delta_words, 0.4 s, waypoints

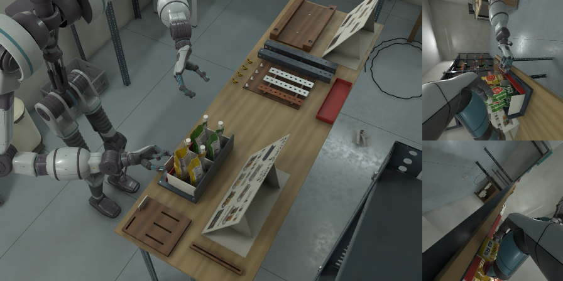R -197 1464 966, 85 -23 -48, 51 10 86, 33, tips 22 22 153, 21 95 154, 9 56 79. L -69 1295 1246, 67 58 -46, 57 0 82, 89, tips 21 -3 153, 30 -113 154, 6 -113 154. Base. Camera 1499, -1 81 59, 100 1 0

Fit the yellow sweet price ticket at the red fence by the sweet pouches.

R down 1 away 1 tipaway 1 tipleft 2 close 15t500516497i503483497m500500500 L right 0 close 1t500500500i500500500m500500500 B500500500
